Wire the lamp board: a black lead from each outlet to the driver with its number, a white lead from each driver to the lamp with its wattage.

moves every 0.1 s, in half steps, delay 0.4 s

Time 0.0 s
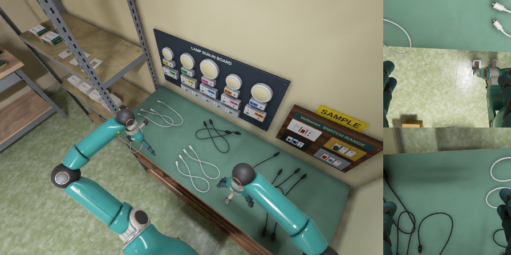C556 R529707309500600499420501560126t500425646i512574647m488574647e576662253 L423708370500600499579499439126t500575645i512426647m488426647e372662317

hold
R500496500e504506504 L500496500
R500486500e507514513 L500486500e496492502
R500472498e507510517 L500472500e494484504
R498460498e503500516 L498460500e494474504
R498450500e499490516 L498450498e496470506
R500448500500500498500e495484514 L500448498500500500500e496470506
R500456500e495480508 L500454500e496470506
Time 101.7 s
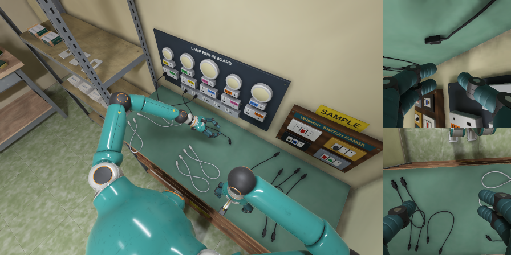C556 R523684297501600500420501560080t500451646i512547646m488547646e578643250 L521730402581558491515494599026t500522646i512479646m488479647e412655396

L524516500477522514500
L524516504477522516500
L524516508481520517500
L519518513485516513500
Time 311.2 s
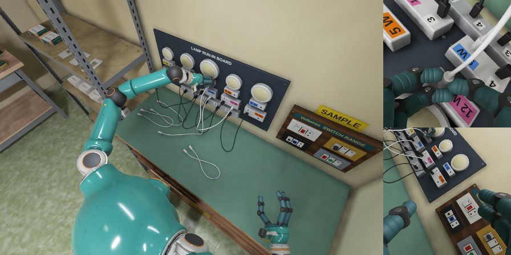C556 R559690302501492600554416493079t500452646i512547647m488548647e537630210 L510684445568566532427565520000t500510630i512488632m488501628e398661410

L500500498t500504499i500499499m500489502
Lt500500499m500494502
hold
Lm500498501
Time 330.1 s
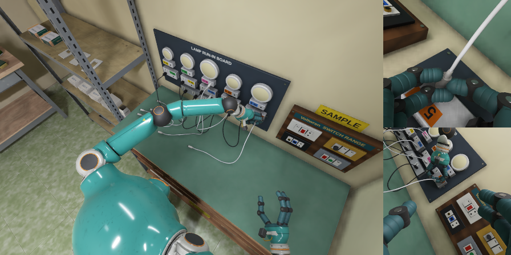C556 R559690302501492600554416493079t500452646i512547647m488548647e537630210 L566706397564576511424562519000t500508630i512488632m488501628e455663382

L501492514515492491500e491482509
L501492516515492491500
L501492516513492491500
hold
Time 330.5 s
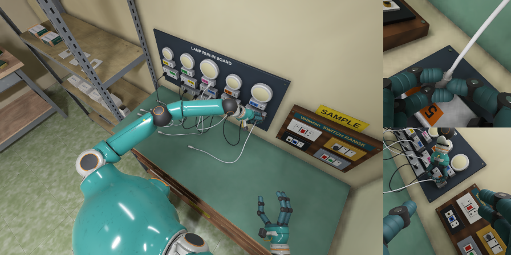C556 R559689301501492600554416493079t500452646i512547647m488548647e537630210 L567706398567573517425564520000t500508630i512488632m488501628e453663383

hold
L501494514502500500500
hold
hold
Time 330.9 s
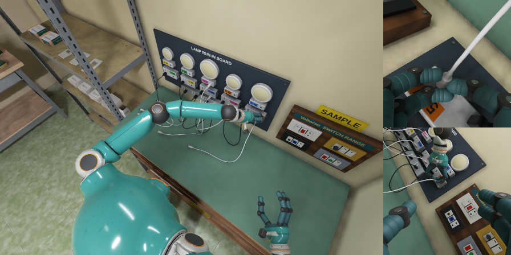C556 R559689301501492600554416493079t500452646i512547647m488548647e537630210 L567706399570567527428566521000t500508630i512488632m488501628e452660384

hold
hold
hold
L501494516
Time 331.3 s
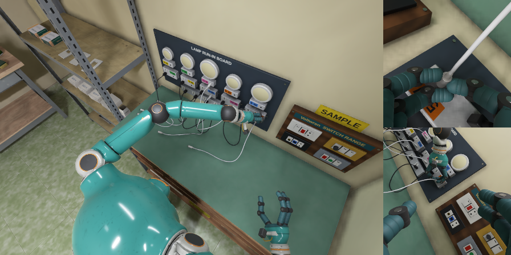C556 R559689301501492600554416493079t500452646i512547647m488548647e537630210 L567706399569567527428566521000t500508630i512488632m488501628e452660384

L503494518
L503496518
L503496520
hold
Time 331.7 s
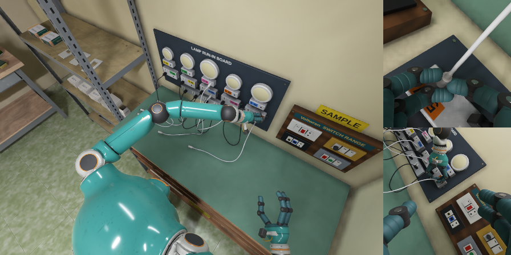C556 R559690301501492600554416493079t500452646i512547647m488548647e537630210 L567706399570566527428566522000t500508630i512488632m488501628e452660384

hold
hold
hold
hold
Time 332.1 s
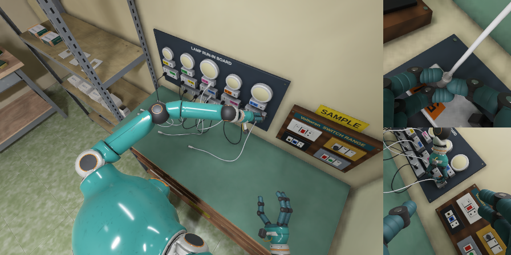C556 R559689301501492600554416493079t500452646i512547647m488548647e537630210 L568706400570566528429567522000t500508630i512488632m488501628e452661384

L502496524
L504496526
hold
L502496524
L499498512
L498500500m500504497
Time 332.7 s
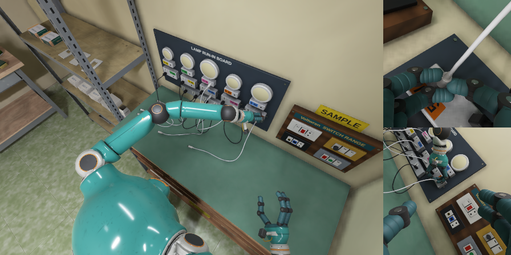C556 R559689301501492600554416493079t500452646i512547647m488548647e537630210 L568706400570566527429567522000t500508630i512488632m488501628e452661384

L498500498t500492493i500510494m500499499
L498500498t500502498i500502497m500490502
Lt500510501i500496499m500487502
Lt500511502i500495499m500487502
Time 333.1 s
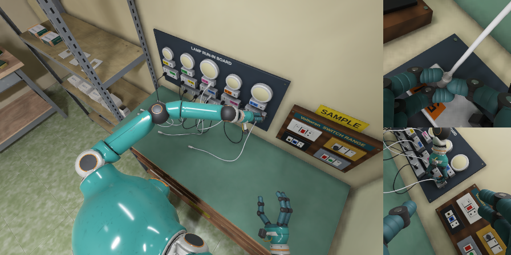C556 R559690301501492600554416493079t500452646i512547647m488548647e537630210 L568706400570565528429567522000t500508630i512488632m488501628e452660384

Lt500510501i500495499m500485503
Lm500485502
Lt500501499i500499500m500486502
Lt500499499m500488502
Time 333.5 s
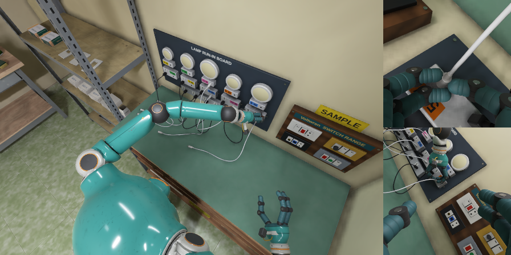C556 R559690302501492600554416493079t500452646i512547647m488548647e537630210 L567706399570566528428566522007t500514630i512486631m488493628e452660384

hold
L500498502t500502500i500497500m500490502
L494492500
L488484497
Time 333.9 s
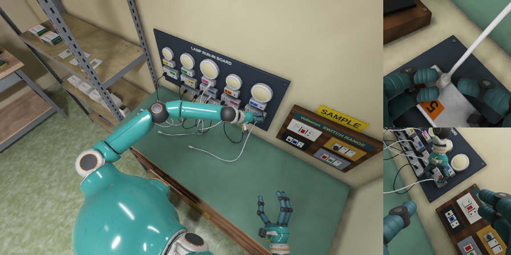C556 R559690302501492600554416493079t500452646i512547647m488548647e537630210 L567706399570566528428566522022t500520630i512482630m488481629e452660385

L479476491m500497502
L471468484m500505500
L461452477m500507499e464454522
L452440471m500507499
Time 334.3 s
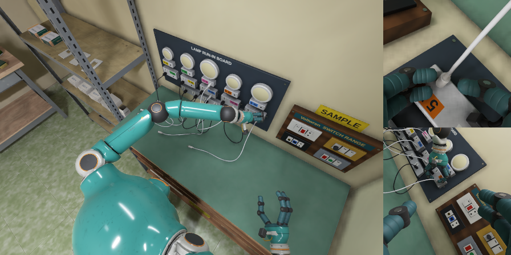C556 R559690302501492600554416493079t500452646i512547647m488548647e537630210 L566704399570566528428566522028t500521629i512480631m488473631e450659386

L448430466
L450428467
L458436471
L468452476
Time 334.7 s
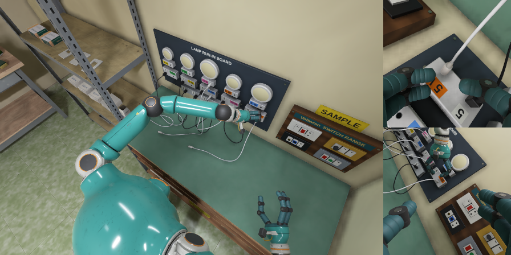C556 R559690302501492600554416493079t500452646i512547647m488548647e537630210 L559696395570566528428566522028t500522629i512479631m488476631e443650391

L483474485
hold
L500500500
hold
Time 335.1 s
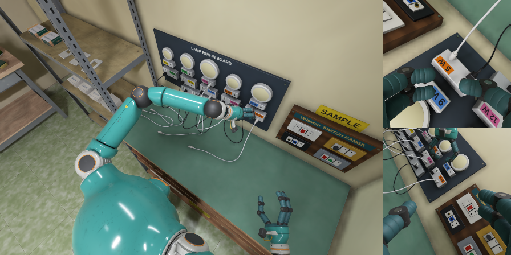C556 R559690302501492600554416493079t500452646i512547647m488548647e537630210 L549681388570566528428566522026t500522629i512479631m488479631e435641393

L498498498
L485502483500498502500e494486498
L470506466500492504500e490476495
L457512461499484510500
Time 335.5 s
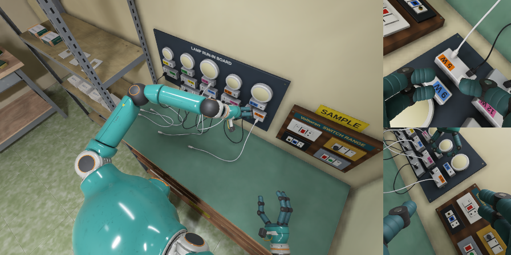C556 R559690302501492600554416493079t500452646i512547647m488548647e537630210 L547679387569566528428566522026t500522629i512479631m488479631e435640393

L450522463497478516500
L448528468497474520500
L445536476497470520500
L445540486497468520500
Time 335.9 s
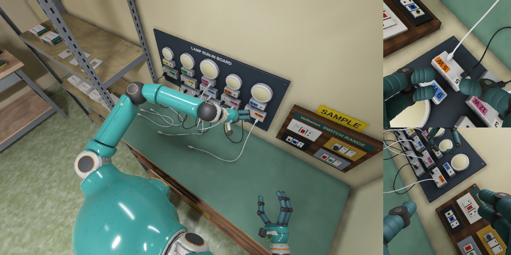C556 R559690302501492600554416493079t500452646i512547647m488548647e537630210 L541681381565569532424563517026t500522629i512479631m488479631e434637392

L447544490495468520500
L446546496495470518500
L446550500495470518500e511502493
L446554504497468518500
